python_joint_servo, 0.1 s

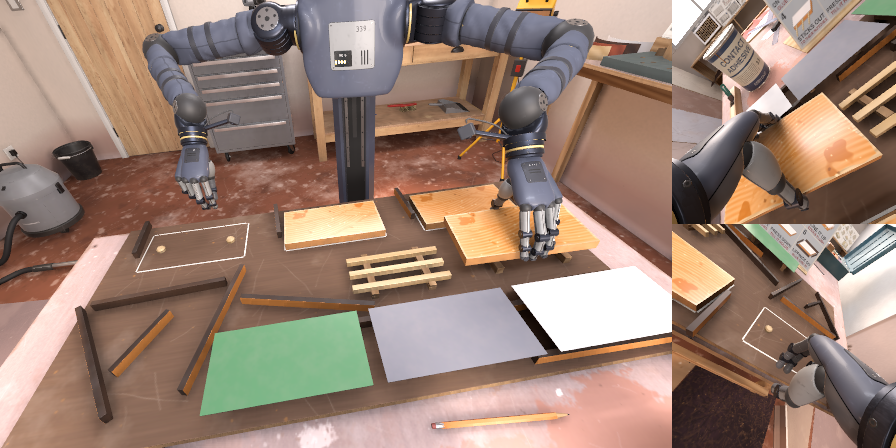R joints 36 84 -56 121 51 -44 42, 463 -359 64, 0 0 -100, 99 14 0, 23, tips 15 28 125, 24 66 126, 6 65 126, -10 40 66, -22 39 60. L joints 78 55 -90 94 52 -57 57, 627 297 85, -1 -1 -100, -99 -10 1, 96, tips 15 19 120, 21 -114 121, 4 -111 124, -13 -112 119, -28 -100 105. Torso joints 634. Base. Camera 1087 12 482, -77 -8 -63, -5 100 -6
right.servo_j([0.622, 1.473, -0.980, 2.105, 0.885, -0.775, 0.729])
right.gripper.move(0.023)
right.move_thumb(0.015, 0.028, 0.125)
right.move_index(0.024, 0.066, 0.126)
right.move_middle(0.006, 0.065, 0.126)
right.move_ring(-0.010, 0.040, 0.066)
right.move_little(-0.022, 0.039, 0.060)
left.servo_j([1.358, 0.955, -1.563, 1.642, 0.907, -1.000, 0.996])
left.gripper.move(0.096)
left.move_thumb(0.015, 0.019, 0.120)
left.move_index(0.021, -0.114, 0.121)
left.move_middle(0.004, -0.111, 0.124)
left.move_ring(-0.013, -0.112, 0.119)
left.move_little(-0.028, -0.100, 0.105)
torso.move(0.634)
base.move(0.000, 0.000, 0.000)

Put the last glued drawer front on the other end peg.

right.servo_j([0.622, 1.471, -0.980, 2.107, 0.881, -0.777, 0.732])
right.move_middle(0.006, 0.066, 0.126)
right.move_ring(-0.010, 0.040, 0.065)
left.servo_j([1.358, 0.951, -1.563, 1.634, 0.909, -1.000, 0.992])
left.move_thumb(0.014, -0.007, 0.125)
left.move_index(0.020, -0.090, 0.128)
left.move_middle(0.006, -0.097, 0.126)
left.move_ring(-0.012, -0.106, 0.121)
left.move_little(-0.028, -0.101, 0.104)
base.move(-0.026, 0.001, -0.084)
